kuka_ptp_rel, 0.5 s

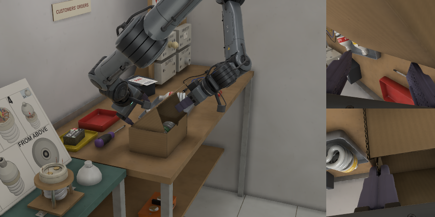R joints 54 21 -146 95 53 -68 86, 370 -112 112, 75 7 -66, -11 99 -2, 4. L joints 38 24 -71 62 -39 10 88, 475 7 121, 7 -76 -64, 31 63 -71, 85. Torso joints 741. Base. Camera -236 1160 661, 44 -82 -37, -88 -47 0

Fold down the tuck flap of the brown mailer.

R: PTP_REL {A1 -0.33, A2 -0.02, A3 -0.74, A4 1.04, A5 3.84, A6 -0.56, A7 -3.25}
R: GRIP(19.8)
L: PTP_REL {A1 -0.08, A2 -0.30, A3 -0.07, A4 -0.28, A5 0.14, A6 -0.02, A7 -0.08}
